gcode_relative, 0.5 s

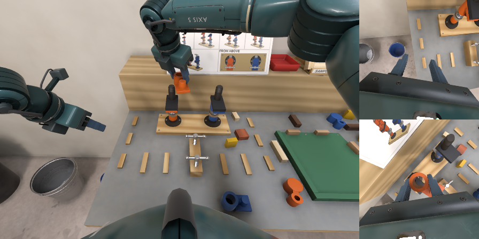R 581 -2 250, 33 -24 -91, -58 -81 0, 42. L 421 259 182, 47 -18 -87, -35 -94 0, 56. Base. Head 0 44. Camera 112 0 501, 72 0 -69, 0 -100 0

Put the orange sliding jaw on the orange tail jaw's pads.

T1 G91 G1 X-3.8 Y41.7 Z-6.8 A-0.2 B0.2 C-9.8 S34.2
